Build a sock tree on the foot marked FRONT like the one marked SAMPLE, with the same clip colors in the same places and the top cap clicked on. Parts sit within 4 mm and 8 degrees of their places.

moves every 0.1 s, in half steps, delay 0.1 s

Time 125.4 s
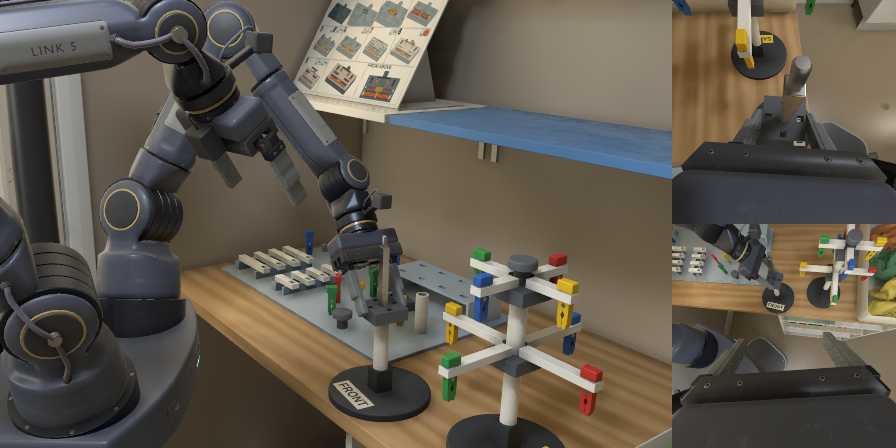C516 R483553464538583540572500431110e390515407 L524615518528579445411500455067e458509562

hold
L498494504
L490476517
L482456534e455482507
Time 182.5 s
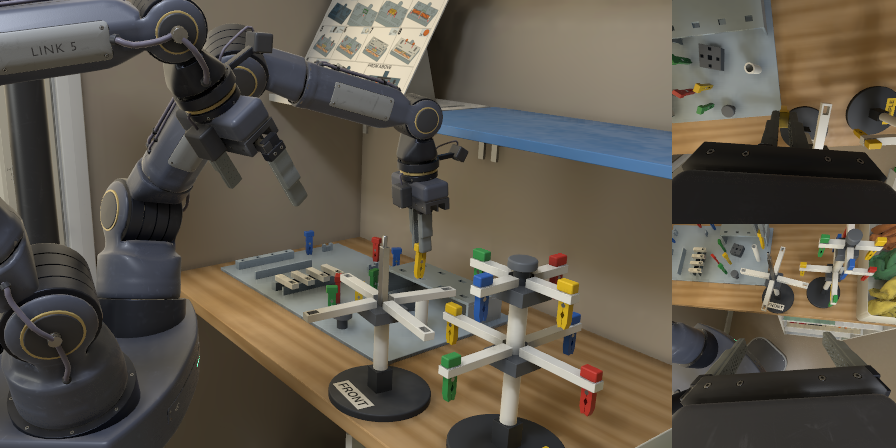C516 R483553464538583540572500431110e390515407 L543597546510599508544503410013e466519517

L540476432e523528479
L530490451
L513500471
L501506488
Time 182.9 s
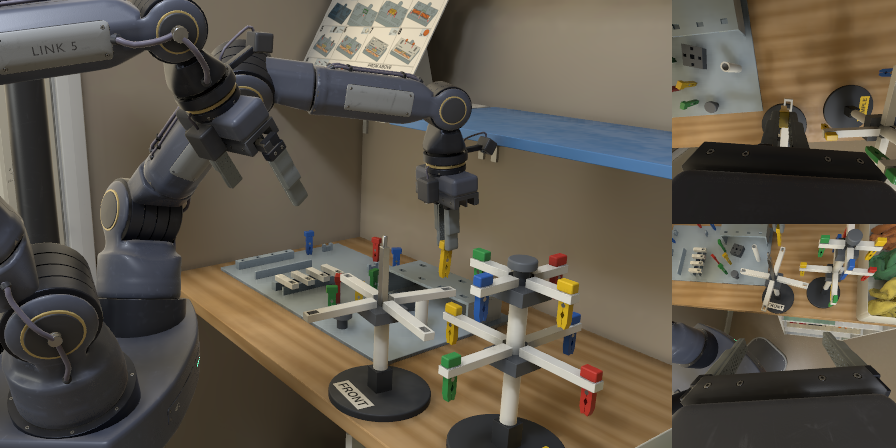C516 R483553464538583540572500431110e390515407 L551592532509599508544503410013e469524512

L498504500
hold
hold
L498500502
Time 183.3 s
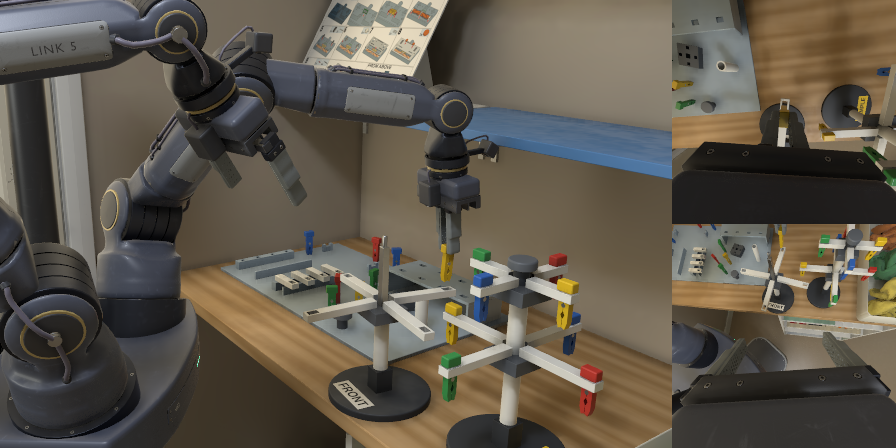C516 R483553464538583540572500431110e390515407 L551593532510599508544503410013e469525511

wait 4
L500500502
L502504502
L502508502
L502510502
L500510504
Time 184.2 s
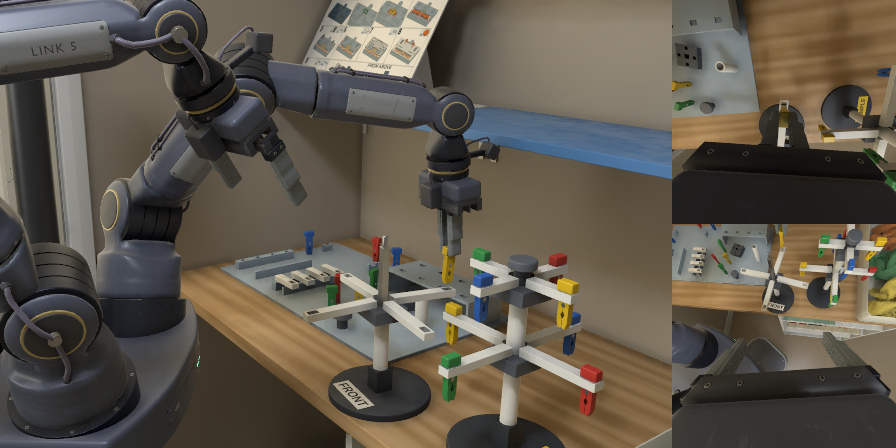C516 R483553464538583540572500431110e390515407 L552594531510599508544503410013e470525511

L498510504
L496510503
L496510502
L498510502498500500500
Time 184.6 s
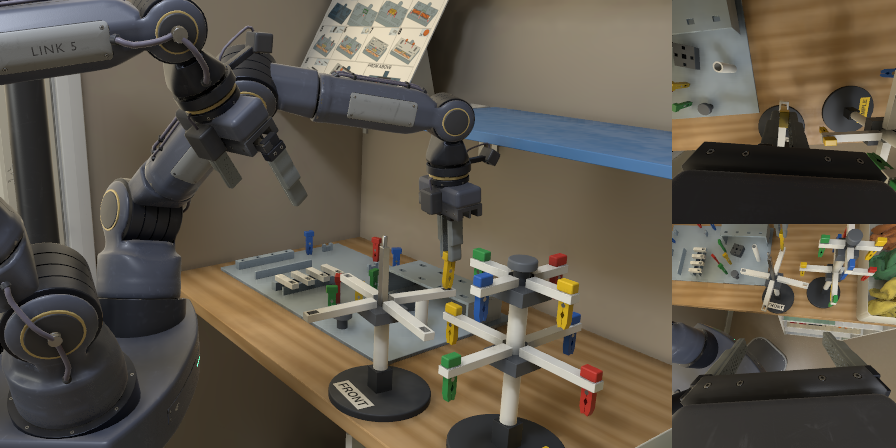C516 R483553464538583540572500431110e390515407 L552597532510599508544503410013e471526511

L498510502
L498512504
L496510502
L498508502
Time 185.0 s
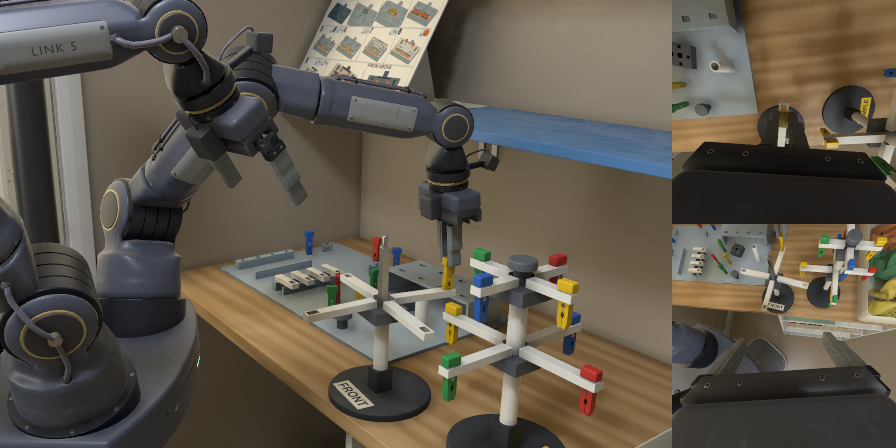C516 R483553464538583540572500431110e390515407 L552599532509599507544502410013e471526511

hold
hold
hold
L496520502
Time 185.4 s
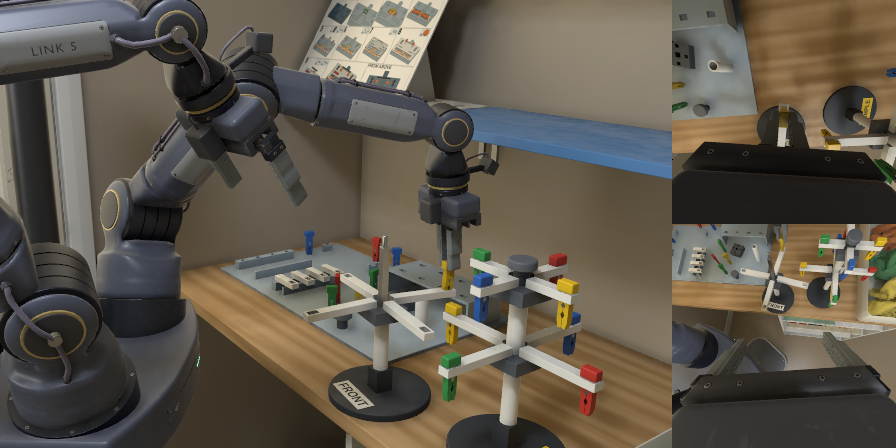C516 R483553464538583540572500431110e390515407 L552600532509599507544502410013e471526511

L496540502
L494546501
L496534503500500500510
L496520503
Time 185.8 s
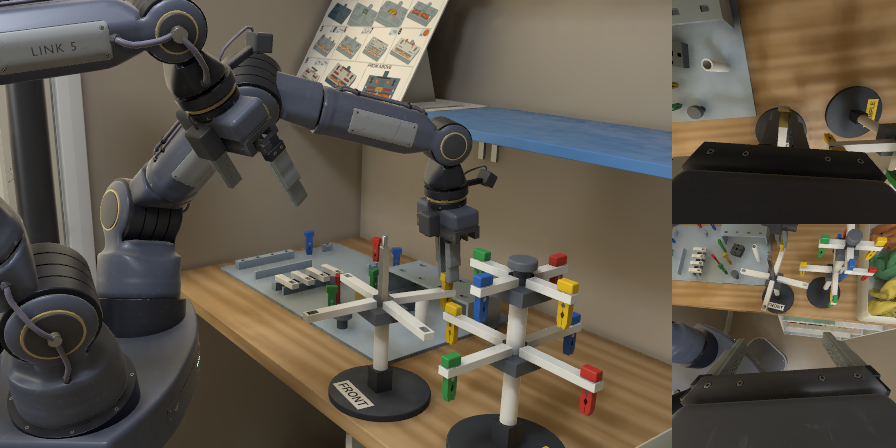C516 R483553464538583540572500431110e390515407 L551608532509599507544502410013e472528510

hold
hold
L498494502
L496480500
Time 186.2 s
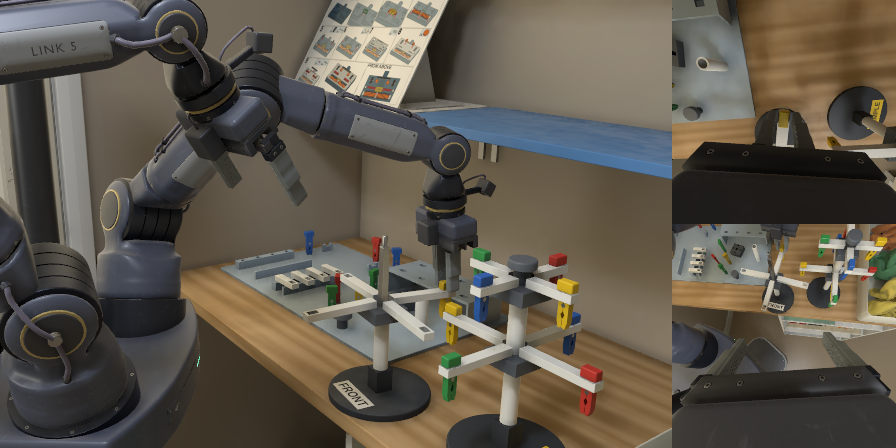C516 R483553464538583540572500431110e390515407 L551609532509599507544502410023e473529510

L494464501e490494499
L482460514
L466468532500502500500
L446484562498504502500
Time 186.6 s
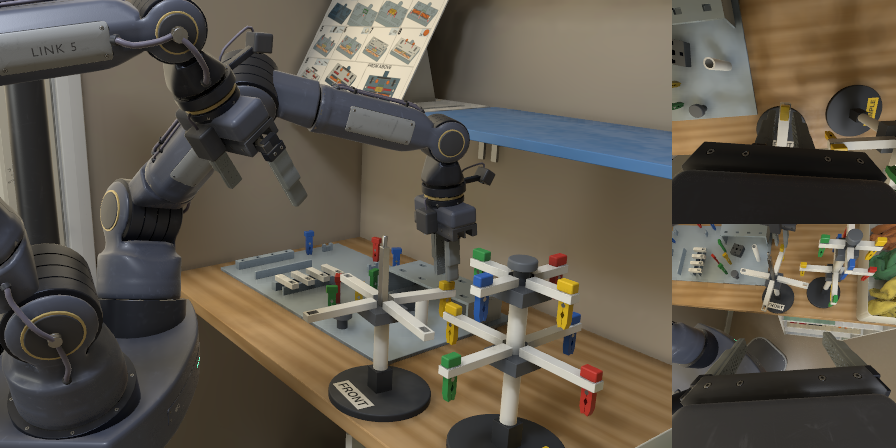C516 R483553464538583540572500431110e390515407 L550604532510599507544502410023e470527510

L430500582498508504500
L422516595497512506500e477460542
L420524597497514506503e482466546
L424530600497514506500e489470555
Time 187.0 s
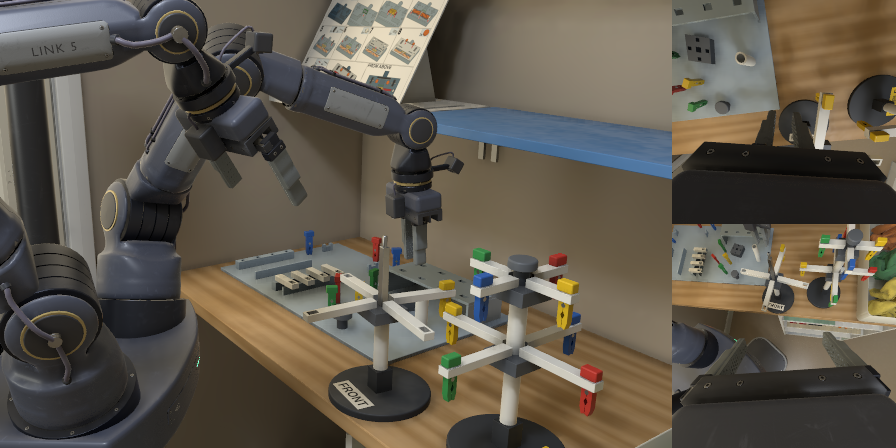C516 R483553464538583540572500431110e390515407 L537603548508600505539502408023e464518517

L423534602497514506500e494476564
L425538602497516506500e502482567
L427540602497516506500e508488567
L431544603497514506500
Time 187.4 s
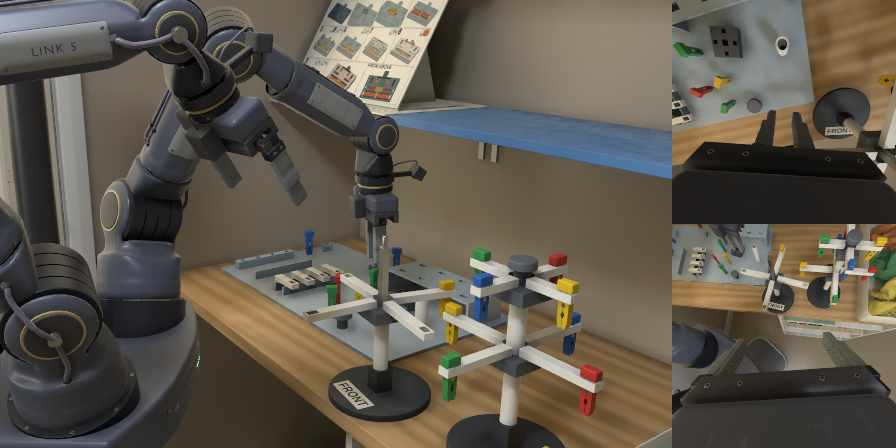C516 R483553464538583540572500431110e390515407 L522610568504600502529501404023e462512530

L436546599497514506500
L443544588499510506500
L453538571500506504500
L466532552500504502500
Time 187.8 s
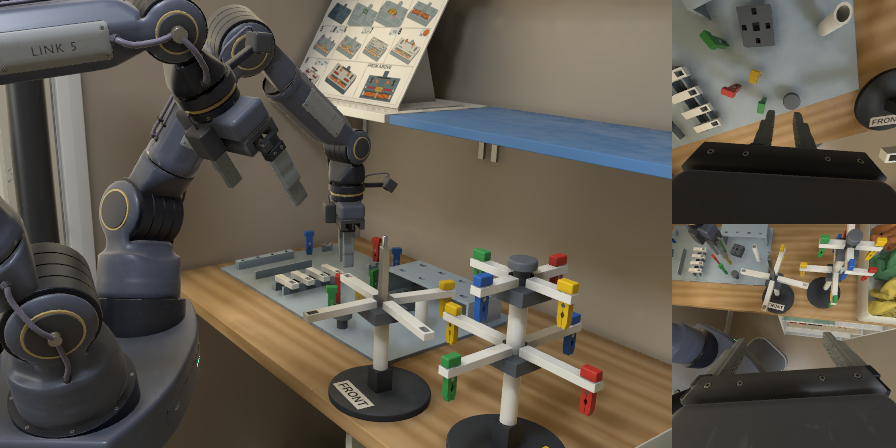C516 R483553464538583540572500431110e390515407 L509619587500600500520500402026e465511545

L475526537
L485518520
L493508509
L496504503
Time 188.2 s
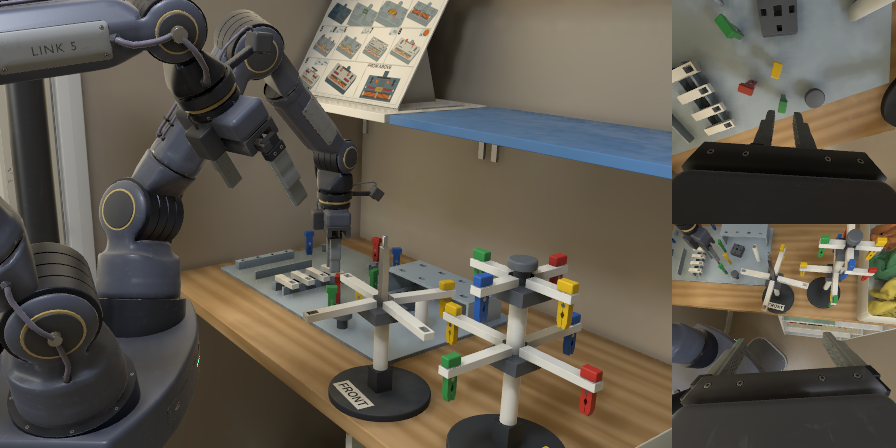C516 R483553464538583540572500431110e390515407 L503625596499600500518500402026e467513551

hold
hold
hold
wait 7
L500516500500510500500
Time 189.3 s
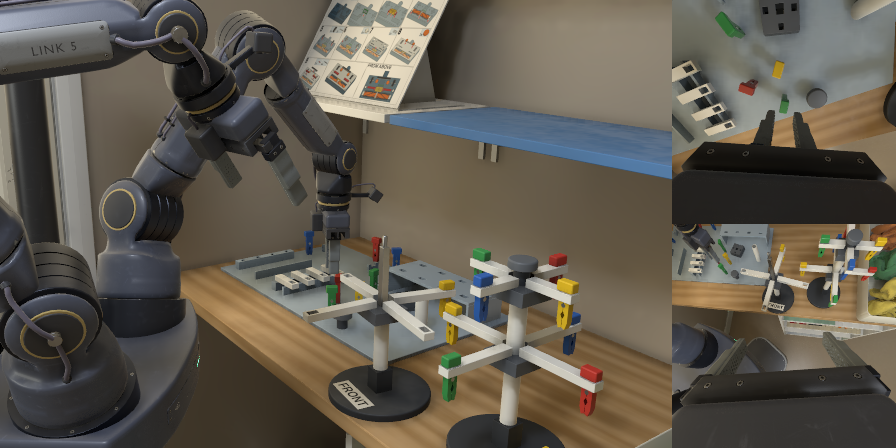C516 R483553464538583540572500431110e390515407 L503626596499600500518500402026e468513552

L500532500500518498500
L500544500500516498500e525520511
L498542502500508500500
L498536502
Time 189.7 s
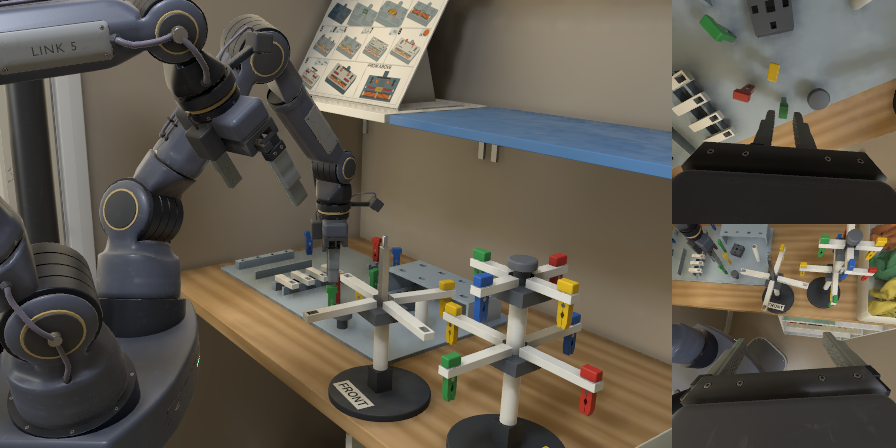C516 R483553464538583540572500431110e390515407 L503631596500600500509500400026e470515554

L498524502500500500482
L498514500
hold
hold
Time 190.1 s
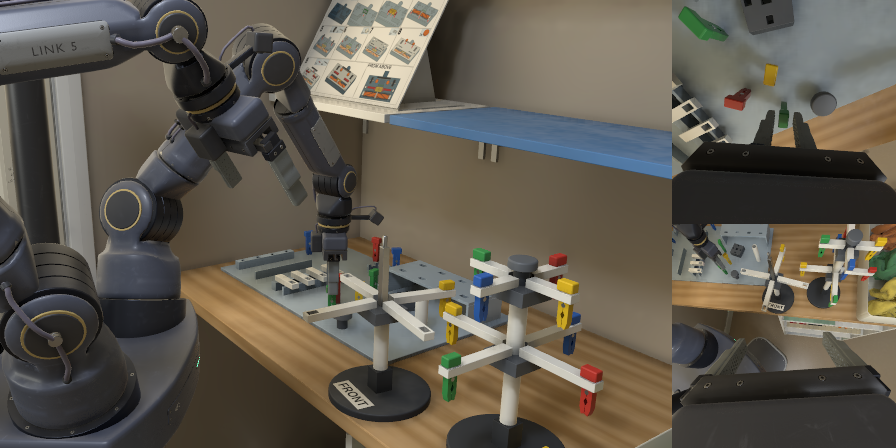C516 R483553464538583540572500431110e390515407 L503637596499600500508500400020e474518555

hold
hold
L498494502500500500495
L498470500500502500500
L501440494500506498500
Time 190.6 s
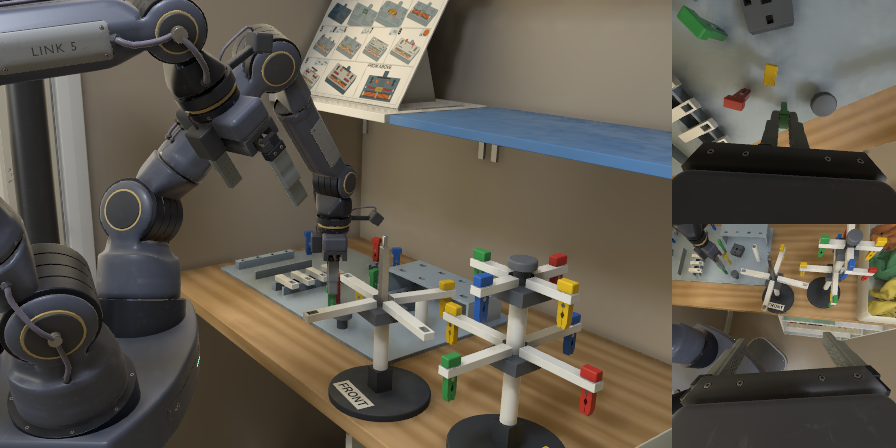C516 R483553464538583540572500431110e390515407 L503636596499600500508500400013e473517554

L503412476500524498500
L503400456500544498500e421450470
L506400436500562498500
L507412424500570500500
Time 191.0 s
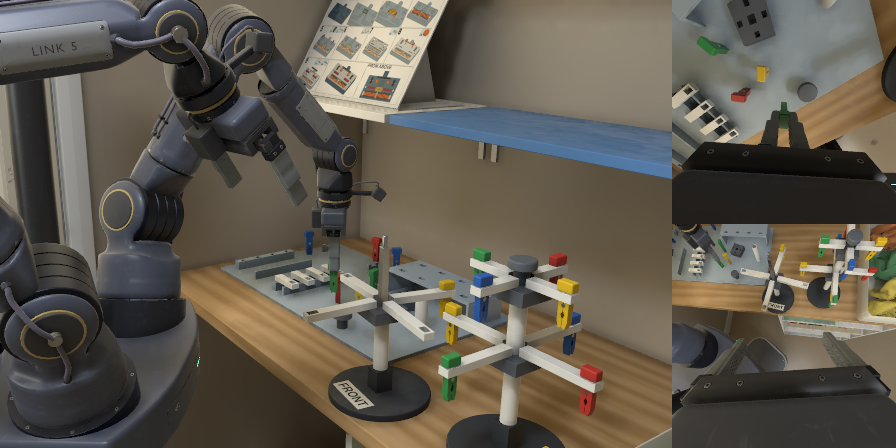C516 R483553464538583540572500431110e390515407 L504620591501600500491500400013e461509551

L510422417500576498500
L511428411498576498500
L511434405498576498500e443484507
L512440401498572498500e459490503
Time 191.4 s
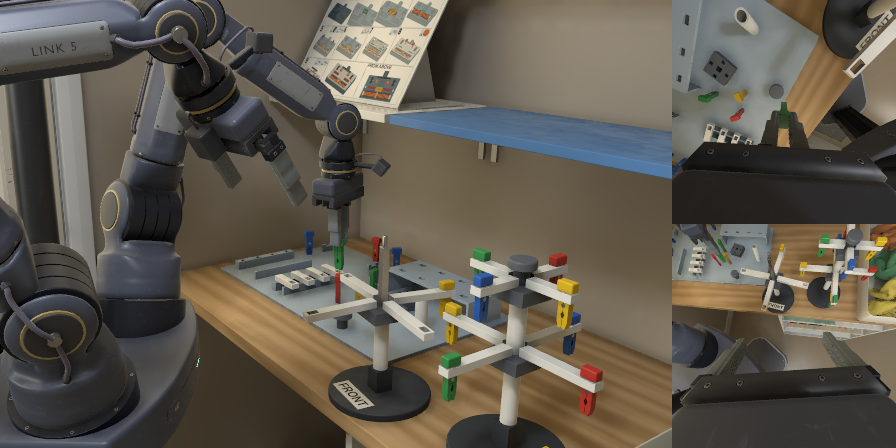C516 R483553464538583540572500431110e390515407 L506603573503600499442501419013e443502550

L510448398498562500500e474494497
L509460406498548500500e487496490
L507480428498528500500
L504500450
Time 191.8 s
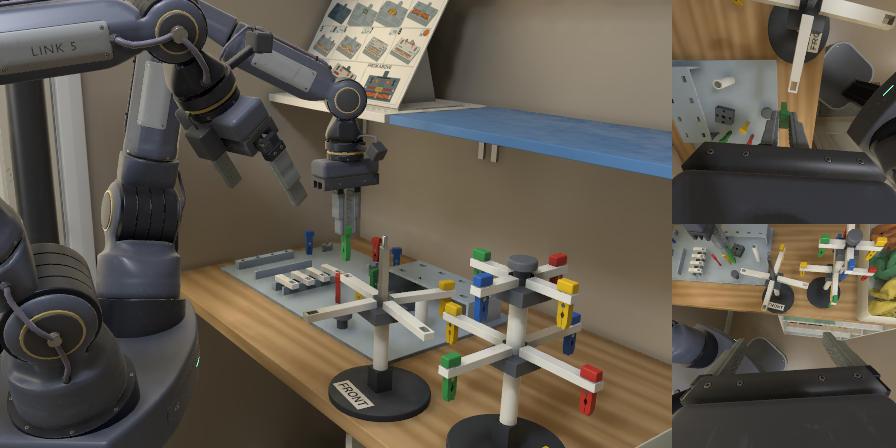C516 R483553464538583540572500431110e390515407 L509592553503600498412501452013e437500550

L503510472
L501514492
L498508502
hold
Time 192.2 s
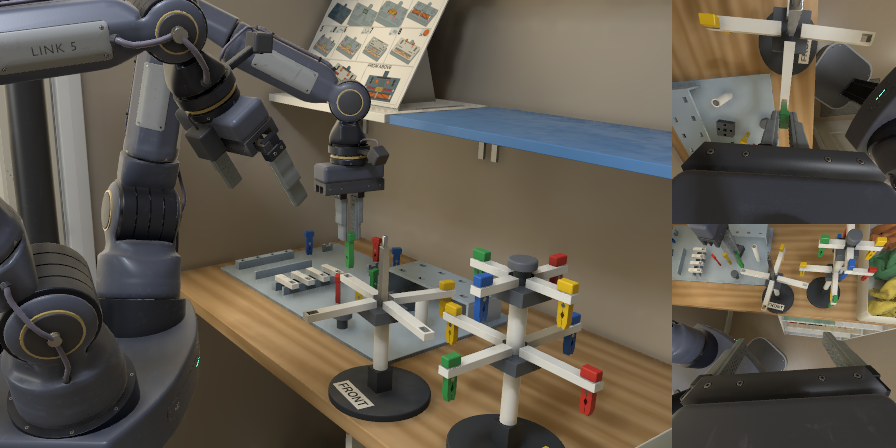C516 R483553464538583540572500431110e390515407 L510594545502600497410501456013e438501547

hold
hold
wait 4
L498502504
L497506506
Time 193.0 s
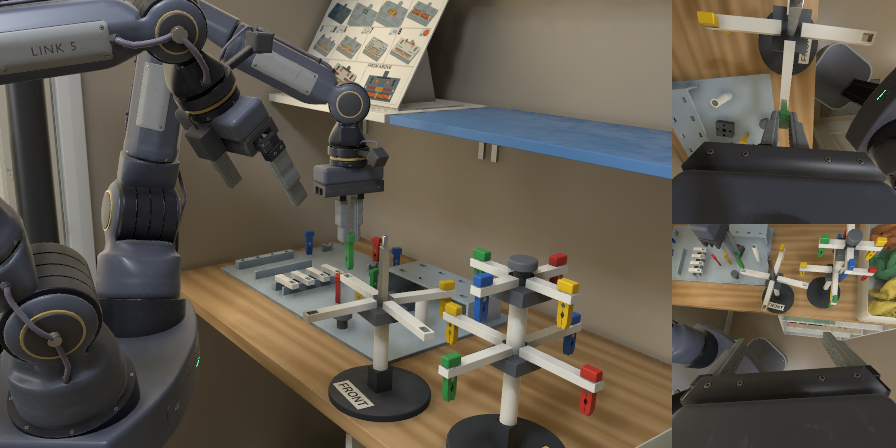C516 R483553464538583540572500431110e390515407 L510594545502600497410501456013e438501547

L495508505498500502500
L495510505
L498510504
L498510502
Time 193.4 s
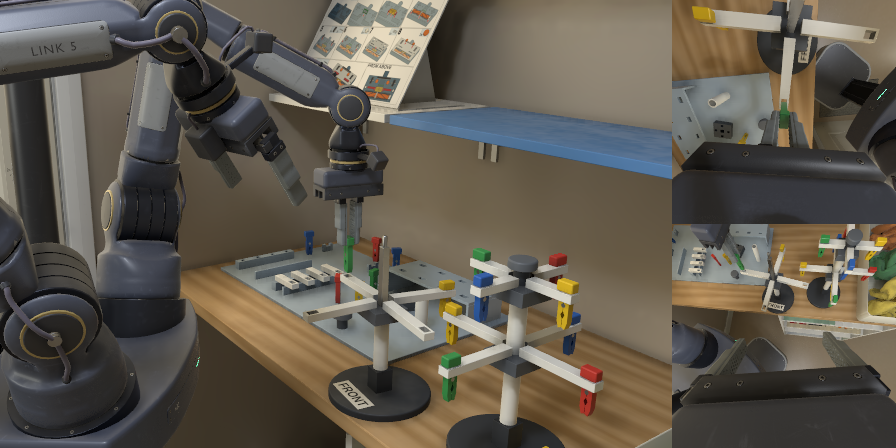C516 R483553464538583540572500431110e390515407 L510596546502600496410500456013e439501547

L498510502
L498510502
L498510502
L498510502
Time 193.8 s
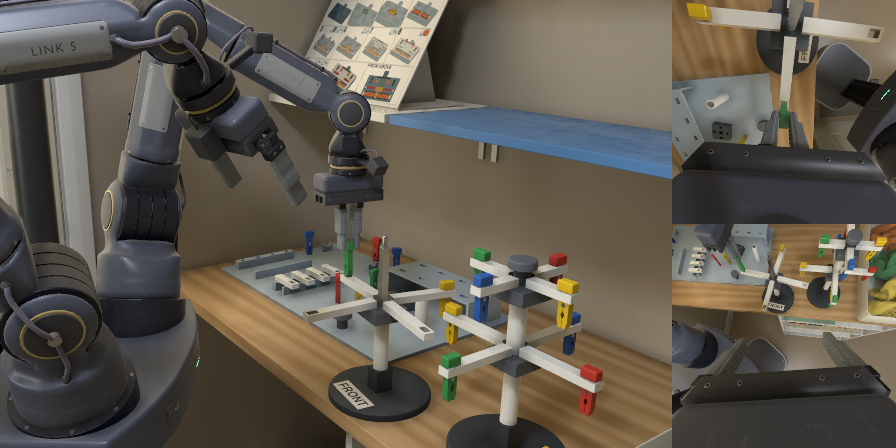C516 R483553464538583540572500431110e390515407 L510598546501600496410500456013e440501546

L498510502
L498510502
L498508502
hold
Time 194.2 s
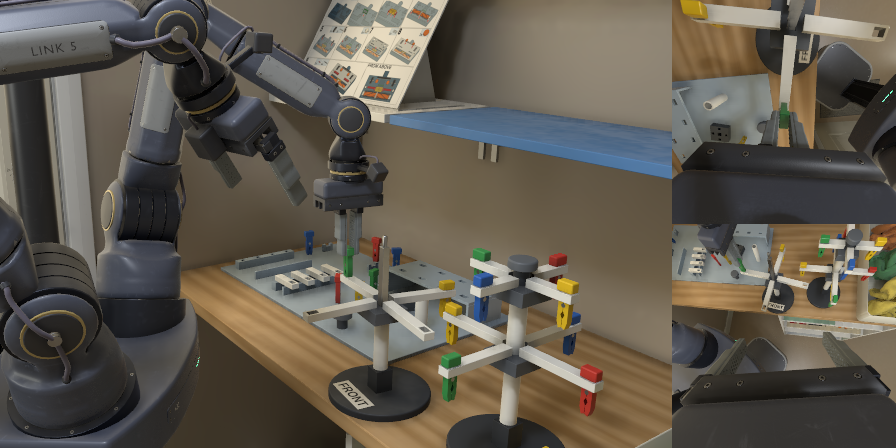C516 R483553464538583540572500431110e390515407 L510600546501600496410500456013e442501546

hold
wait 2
L498522502
L498542502
L498546500
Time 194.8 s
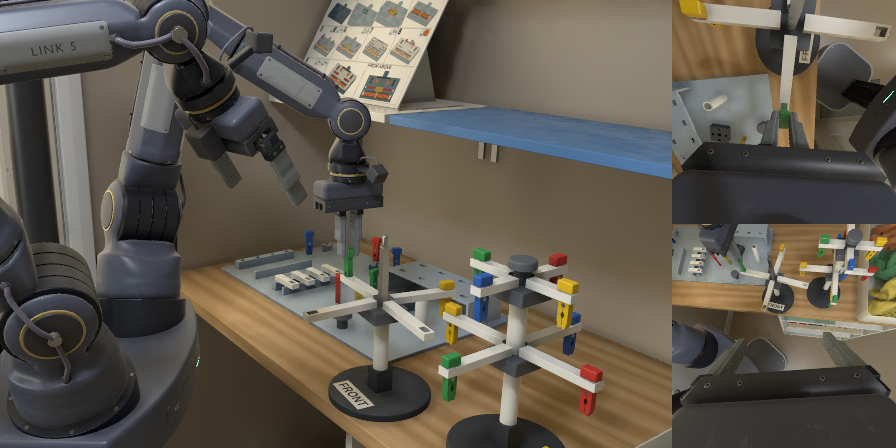C516 R483553464538583540572500431110e390515407 L510602546502600496410500456013e443502545

L500534500500500500510e524508481
L498518502
L498506502
hold
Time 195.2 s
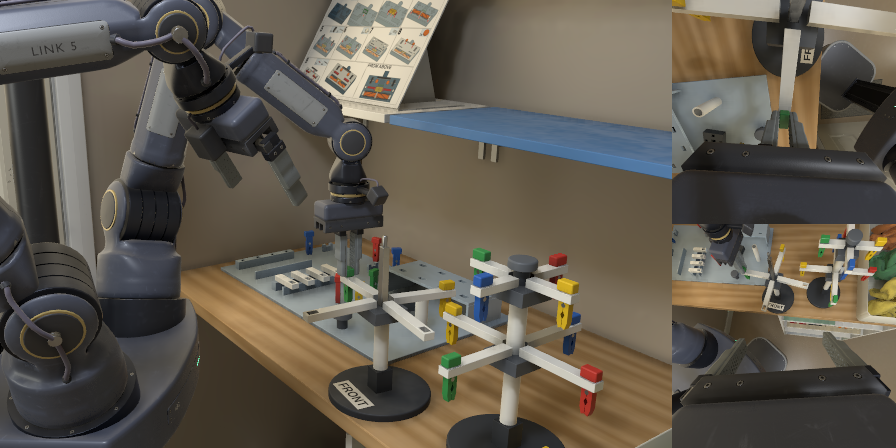C516 R483553464538583540572500431110e390515407 L510610546501600496410499456013e447503542

hold
hold
L498496502
L498480504
L497464508
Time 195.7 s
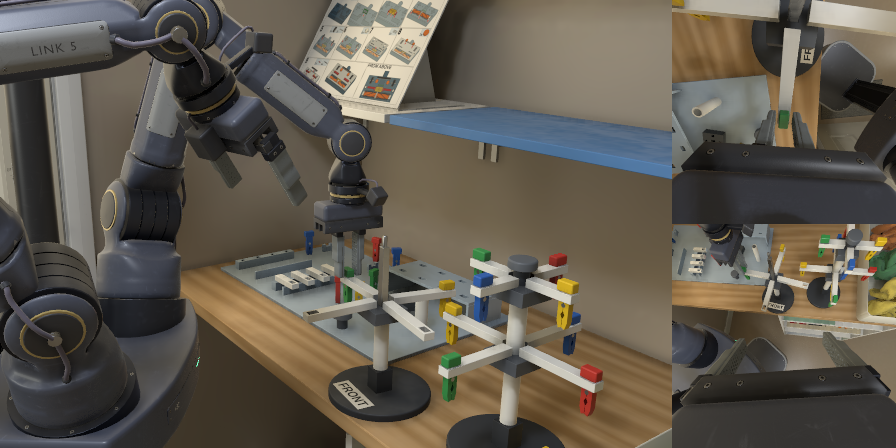C516 R483553464538583540572500431110e390515407 L510609545501600496410499456023e446503543

L495464526500502500500
L490474547500506500500
L486492581500514500500
L483508609502522500500
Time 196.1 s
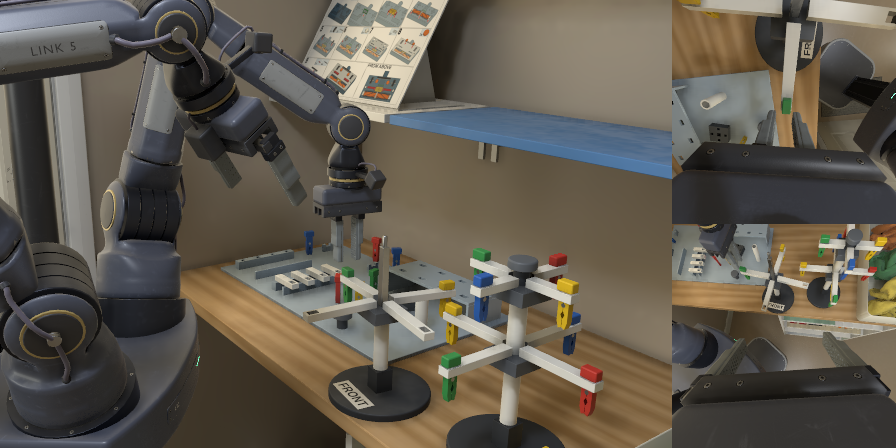C516 R483553464538583540572500431110e390515407 L509603550501600496409500458023e443502547

L484524621502528500500e515508542
L486532621504532500503e528512534
L489540624504534500500e540516533
L496544622504534500500e548522536
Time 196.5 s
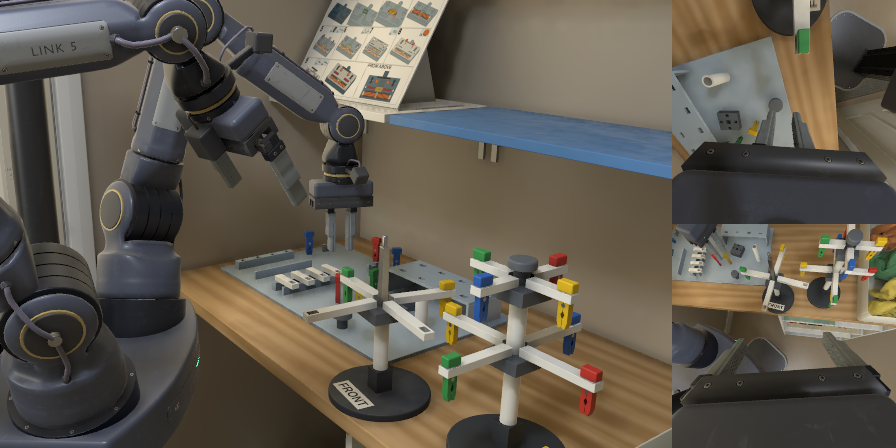C516 R483553464538583540572500431110e390515407 L506608576500600498402500478023e447504558

L498550617502532498500e556528539
L503552613502532498500
L502550599502526498500
L500544581502516498500
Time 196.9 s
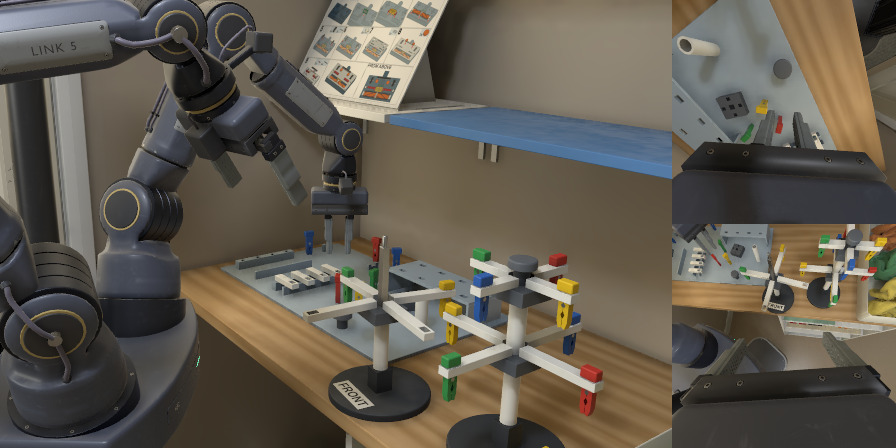C516 R483553464538583540572500431110e390515407 L506617598500600499400500499026e456509565

L499534562502508498500
L499522542
L499514524
L499508512
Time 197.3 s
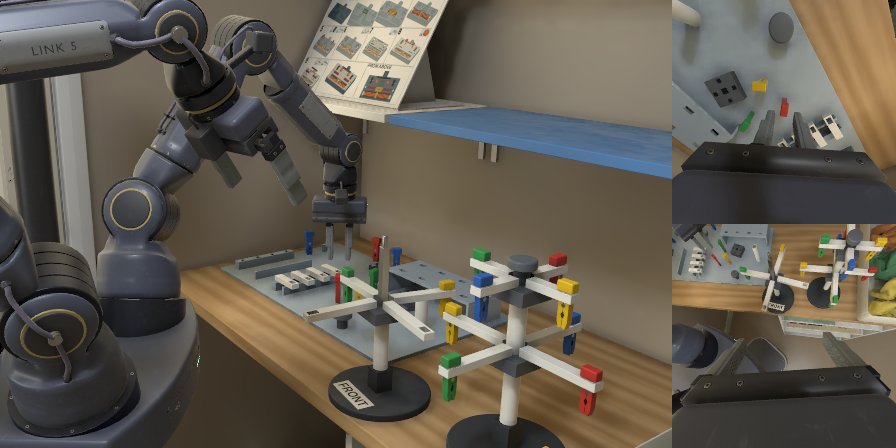C516 R483553464538583540572500431110e390515407 L507625612500600500400500506026e464515572

hold
L498500502500500500500
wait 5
L498516500500506500500
L498534498502510500500
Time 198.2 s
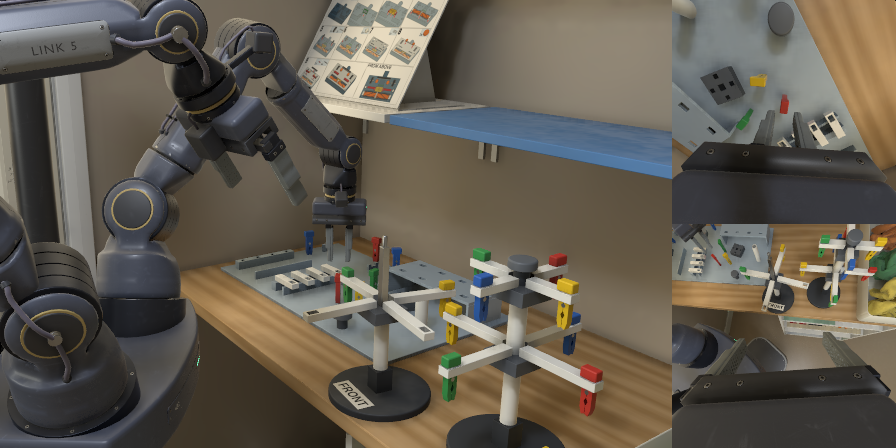C516 R483553464538583540572500431110e390515407 L507626613500600500400500506026e464515573

L498544500
L498542500500504500500
L496534500e522518503
L496524502500500500482
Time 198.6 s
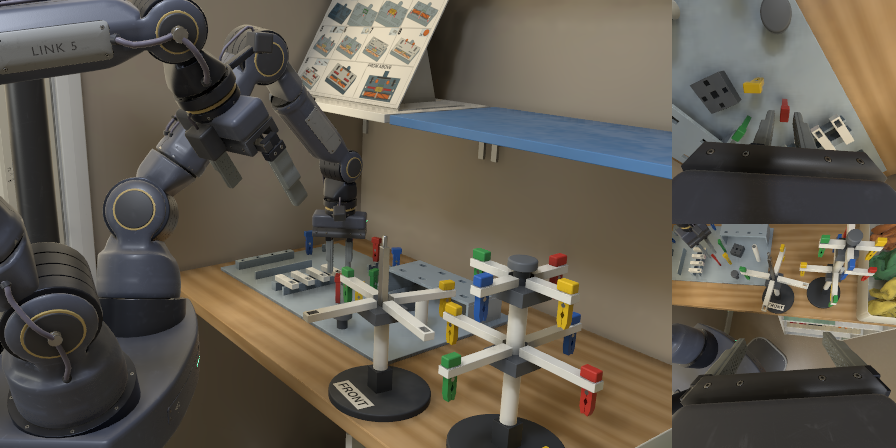C516 R483553464538583540572500431110e390515407 L507634612500600501401500511026e468518574

L498512502
hold
hold
hold
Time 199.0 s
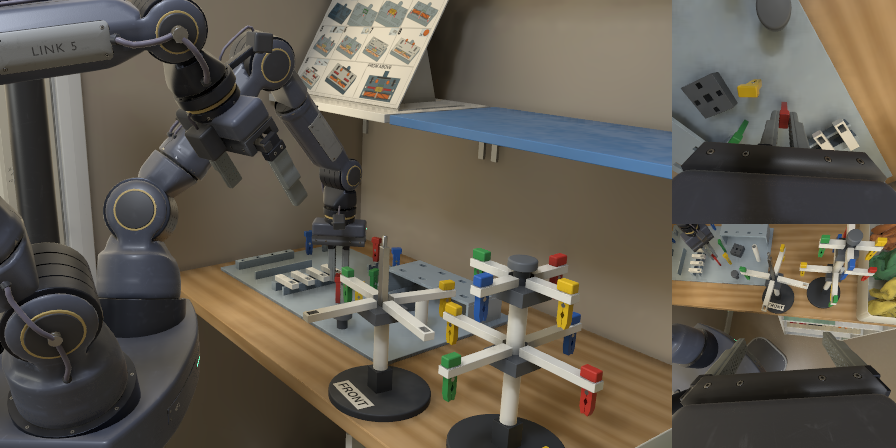C516 R483553464538583540572500431110e390515407 L506637613500600501401500511013e470520574

L498500500
L498496500500500500495
L497472496
L493444487
L489422458500506500500
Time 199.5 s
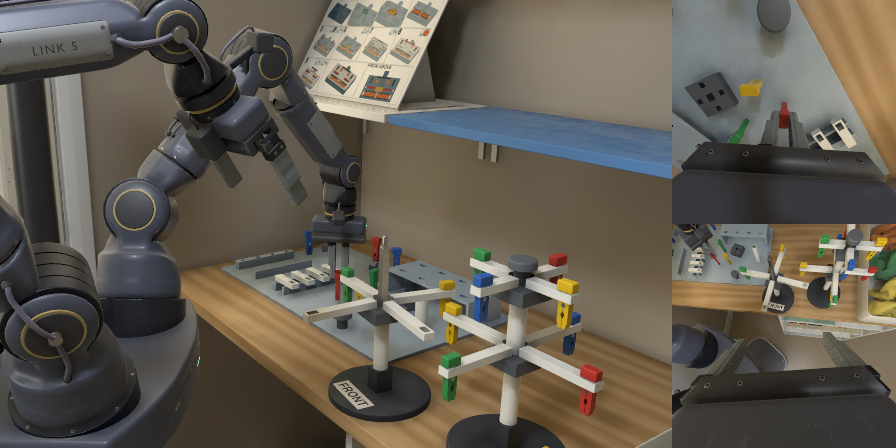C516 R483553464538583540572500431110e390515407 L506634612500600501401500511013e469519574

L482414427500514500500
L480420401502526500500
L477430387502534500500e411454467
L478440381502540500500
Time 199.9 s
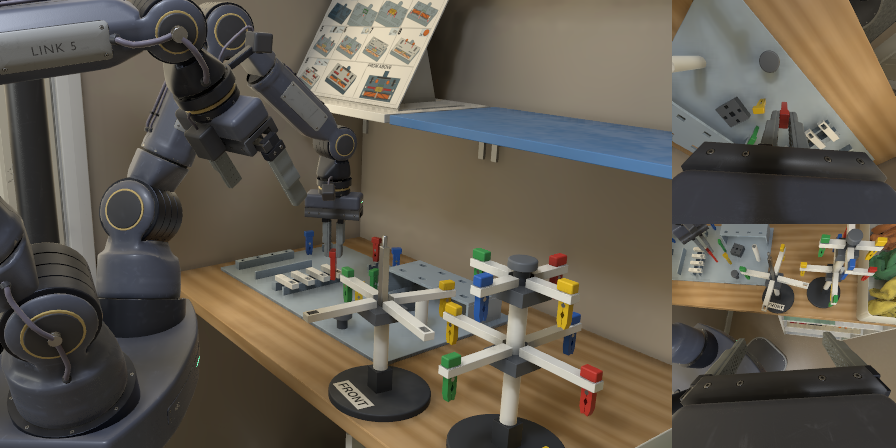C516 R483553464538583540572500431110e390515407 L503615592501600502404500528013e449506565

L480448377502542502500
L483452375504544500500
L483456375502544500500
L483456371502544500500
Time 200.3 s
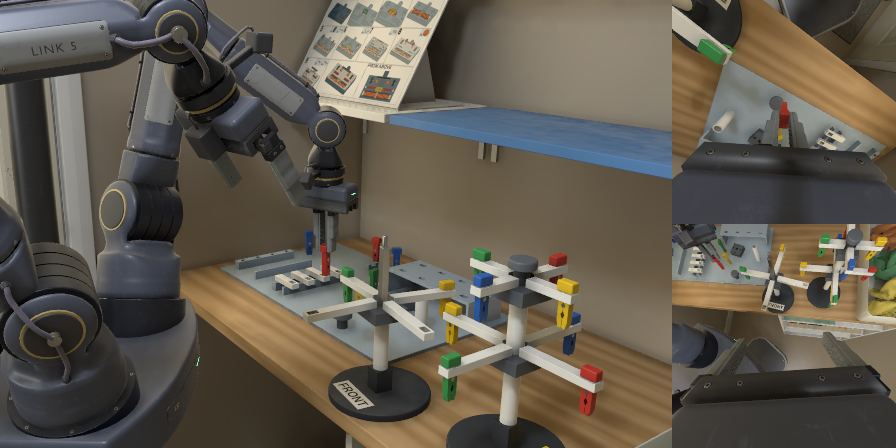C516 R483553464538583540572500431110e390515407 L500606570501600504415499552013e437502565

L485460369502544500500
L488462368502544498500
L489466370502542498500e502494464
L492466368500540500500e510494451
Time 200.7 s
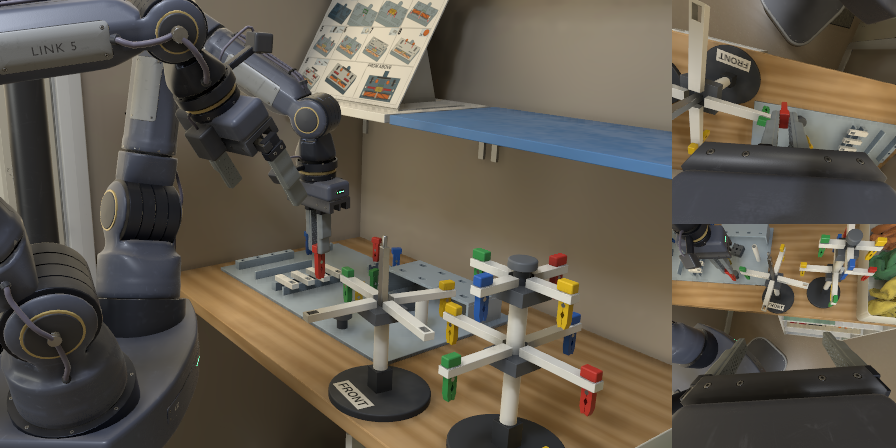C516 R483553464538583540572500431110e390515407 L497598543504600506435498576013e431501565

L492470366500536500500e515494441
L495476375500526500500
L495484389500516498500
L498496415
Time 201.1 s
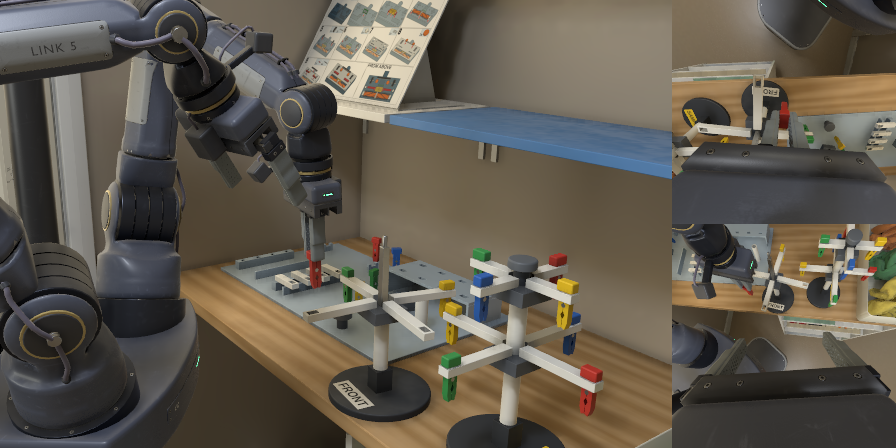C516 R483553464538583540572500431110e390515407 L496592516505600507454497589013e434500553

L497508439
L500514470
L499512490
L500508502
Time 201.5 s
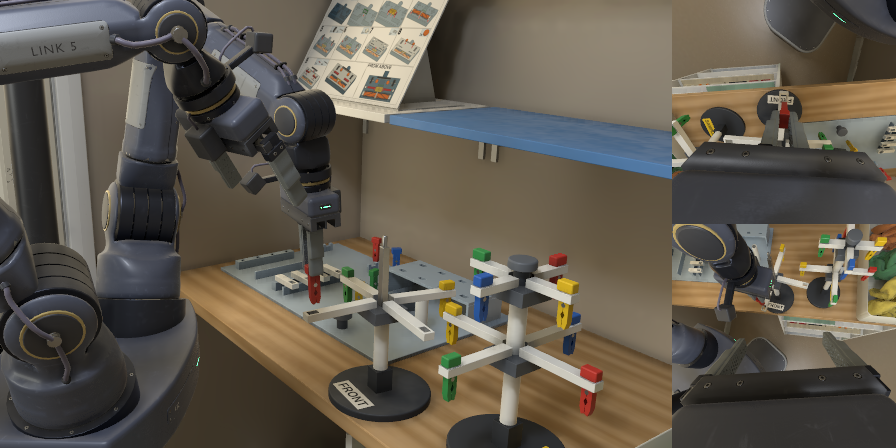C516 R483553464538583540572500431110e390515407 L496594504506600506456497590013e437501544

L498502504
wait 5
L498500504
hold
hold
hold
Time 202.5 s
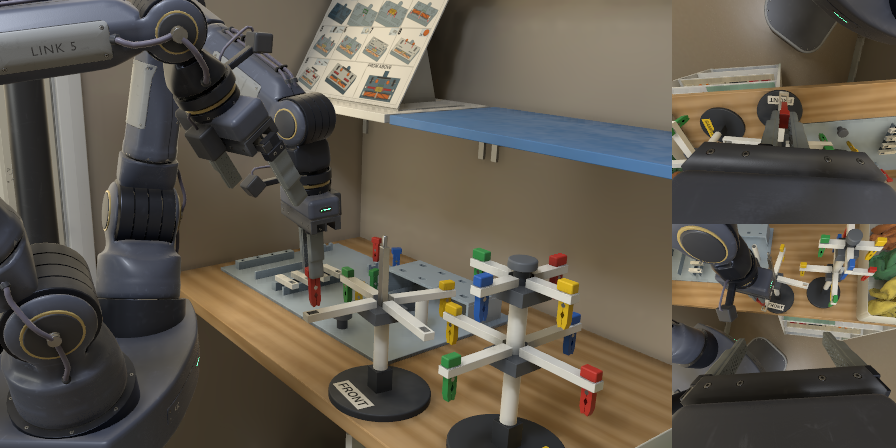C516 R483553464538583540572500431110e390515407 L496595504506600506456497590013e437501544

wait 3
L498500502498500502500
L494504499498500504500
L494508499498502504500
L496512500
L498512502
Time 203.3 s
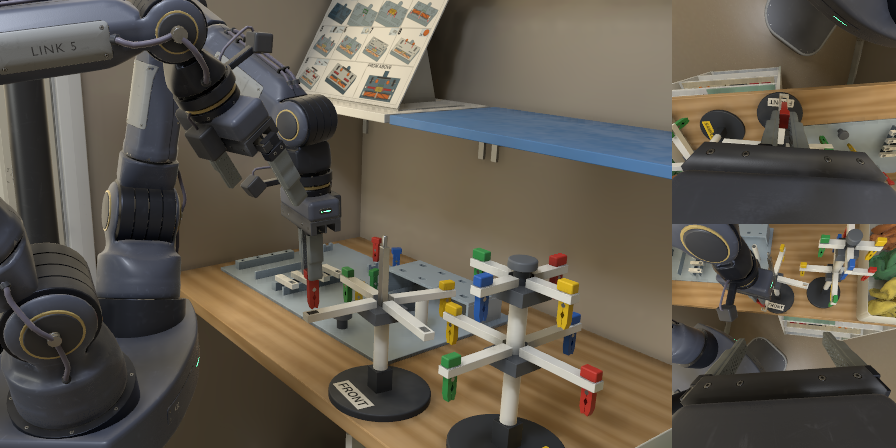C516 R483553464538583540572500431110e390515407 L496596504504600505456497590013e438501544

L498510502
L498510504
L498510502
L498510502
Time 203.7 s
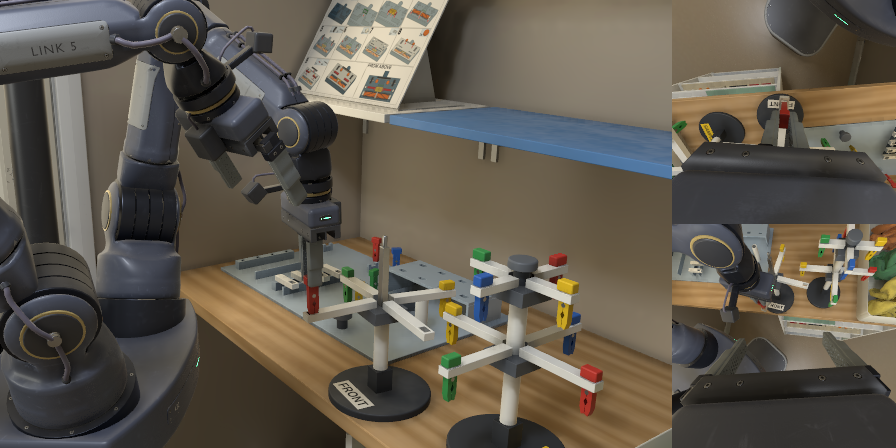C516 R483553464538583540572500431110e390515407 L496598504504600505456498590013e439501543

L498512502
L498510504
hold
hold
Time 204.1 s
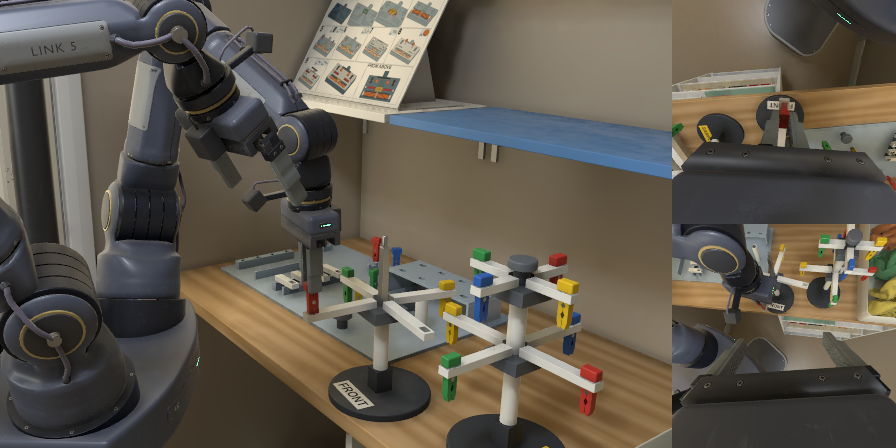C516 R483553464538583540572500431110e390515407 L496601504504600505456497590013e440501542

L498500502
Le497500492
Le488500478
Le478500463
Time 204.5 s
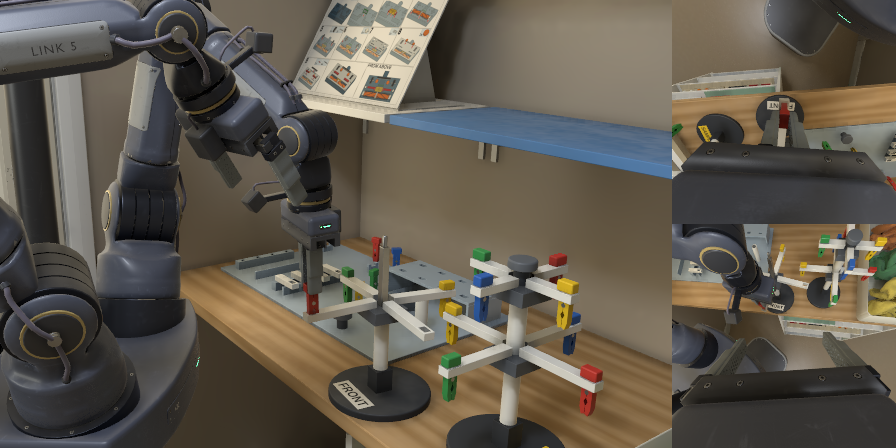C516 R483553464538583540572500431110e390515407 L496601504504600504456498590013e440501542

Le472500450
Le468504444
Le467506440
Le467512436
